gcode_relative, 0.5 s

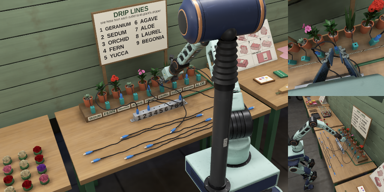R 749 -45 128, 71 4 -70, 5 -100 -1, 22. Base. Camera -688 583 984, 81 -28 -52, -37 -93 -8

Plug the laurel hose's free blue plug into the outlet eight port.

G91 G1 X-76.0 Y1.0 Z86.5 A6.9 B13.0 C-7.3 S33.6
